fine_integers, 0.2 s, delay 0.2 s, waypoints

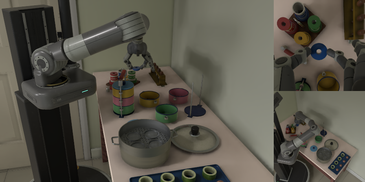R 0 550 154, -26 19 -95, 60 80 0, 42, tips 0 -35 176, 30 95 176, 0 30 177, -30 97 176. Base. Camera 1144 -460 707, -68 60 -43, 66 75 -1
40,54974,15395,-8958,-26831,-1458,4174,0,-3500,17565,3034,9491,17623,0,3004,17745,-3034,9695,17586,0,0,0

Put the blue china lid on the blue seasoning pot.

-8896,59340,15261,-7415,-27186,-1294,2782,0,-2550,17281,3034,9467,17633,0,1563,17360,-3034,9658,17604,91,0,-4
